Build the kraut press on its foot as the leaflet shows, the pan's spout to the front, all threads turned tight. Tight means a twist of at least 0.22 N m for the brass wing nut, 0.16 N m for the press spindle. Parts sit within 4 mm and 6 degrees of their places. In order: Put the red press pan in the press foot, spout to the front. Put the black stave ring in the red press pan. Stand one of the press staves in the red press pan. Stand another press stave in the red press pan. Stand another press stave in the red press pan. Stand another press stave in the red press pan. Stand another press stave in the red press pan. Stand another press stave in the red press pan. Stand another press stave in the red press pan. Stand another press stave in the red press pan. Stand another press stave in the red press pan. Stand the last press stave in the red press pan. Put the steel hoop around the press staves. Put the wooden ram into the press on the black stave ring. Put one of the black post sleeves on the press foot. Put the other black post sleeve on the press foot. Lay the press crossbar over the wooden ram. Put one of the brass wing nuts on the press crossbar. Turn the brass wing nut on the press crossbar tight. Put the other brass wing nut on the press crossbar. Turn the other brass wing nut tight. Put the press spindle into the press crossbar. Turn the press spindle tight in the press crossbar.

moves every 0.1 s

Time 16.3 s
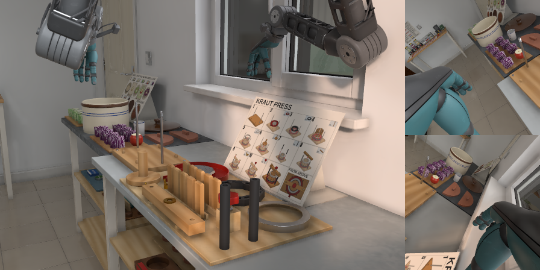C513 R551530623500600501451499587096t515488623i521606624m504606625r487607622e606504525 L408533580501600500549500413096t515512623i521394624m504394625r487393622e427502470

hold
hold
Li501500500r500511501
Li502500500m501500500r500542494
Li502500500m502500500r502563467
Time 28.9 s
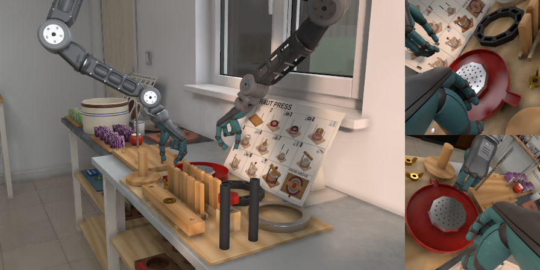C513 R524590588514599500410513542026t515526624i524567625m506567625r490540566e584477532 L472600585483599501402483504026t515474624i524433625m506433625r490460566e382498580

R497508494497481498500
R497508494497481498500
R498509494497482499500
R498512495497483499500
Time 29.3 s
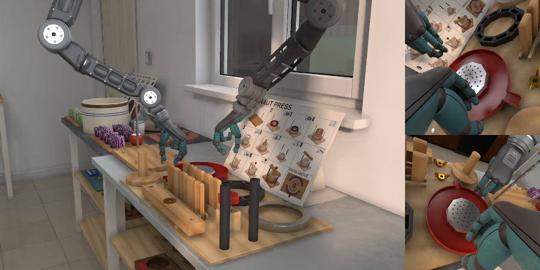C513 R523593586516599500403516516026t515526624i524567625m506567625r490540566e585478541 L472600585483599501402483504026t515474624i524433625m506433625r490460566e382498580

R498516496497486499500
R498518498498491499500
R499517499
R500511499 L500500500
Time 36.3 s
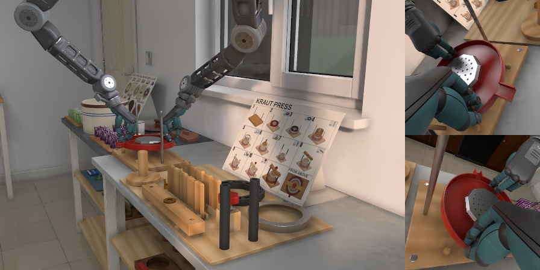C513 R471598637517599498402517504000t516540623i524553625m507553625r490542556e535496585 L421597637483599500402483503000t517461624i528449625m507448625r490457556e352479613

R502512502 L498512502
R502504502501499499500
L498501502
R502499501
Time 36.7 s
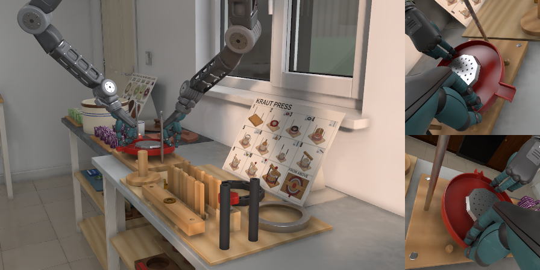C513 R471601637517598499402517503000t516540623i524553625m506553625r490542556e532496585 L421600637483599500402483503000t517461624i528449625m507448625r490457556e354481613

L498501501
hold
hold
R502500501502501499500 L498502502501500500500
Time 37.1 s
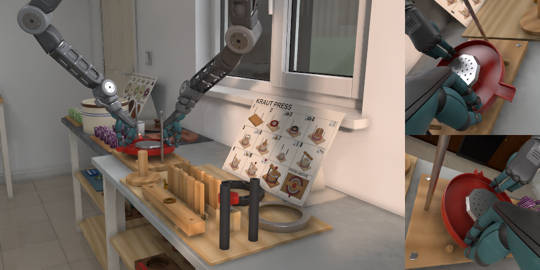C513 R471601637518598499402518503000t516540623i524553625m506553625r490542556e532496585 L421600637483599501402483503000t517461624i528449625m507448625r490457556e354481613

R503501502503501498500 L498505503502501499500
R503503501 L499506502503501499500
R502504501501500498500 L498506503
R502505501501500499500 L497506502501500500500
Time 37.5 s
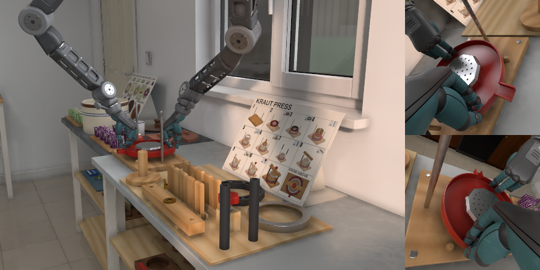C513 R472603637519598502402519504000t516540623i524553625m506553625r490542556e532496585 L421603638485599503401485504000t517461624i528449625m507448625r490457556e355482613

R502505501 L497506502
R502505501 L498506501
R502505501 L498506501
R502505502 L498506502
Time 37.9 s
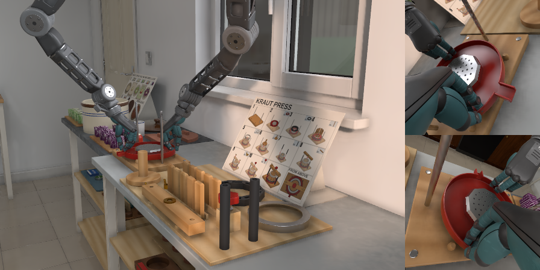C513 R472605637519598502402519505000t516540623i524553625m506553625r490542556e530497585 L421605637485599504401485504000t517461624i528449625m507448625r490457556e356483613

R502505502 L498506502
R502505501 L498506502
R502505501 L498506501
R502504502 L497505502t501476489i491517492m499507497
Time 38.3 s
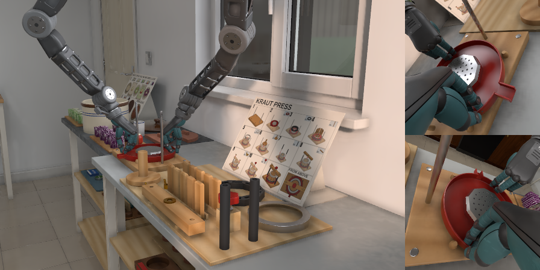C513 R472607637519598502402519504000t516540623i524553625m506553625r490542556e527497585 L421607637485599504401485503000t517461624i527449625m507449625r490457556e357485614

R501503502 L497504502
R501500500 L500500500500500500500
Li494516493
hold
